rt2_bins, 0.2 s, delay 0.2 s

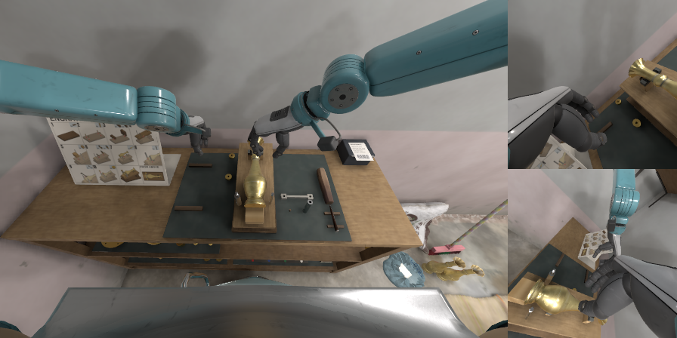R 418 -36 322, 9 2 -100, 30 95 4, 27, tips 15 26 125, 24 68 126, 6 68 125. L 499 167 263, -1 0 -100, -100 1 1, 31, tips 15 -24 124, 24 -70 126, 6 -70 125. Base. Head 0 52. Camera 111 0 644, 61 0 -79, 0 -100 0

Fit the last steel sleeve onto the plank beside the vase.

0 145 98 128 130 133 80 183 128 128 128 128 128 128 128 128 128 128 128 128 128 128 128 170 128 128 128 128 128 128 128 128 128 128 128 128 128 128
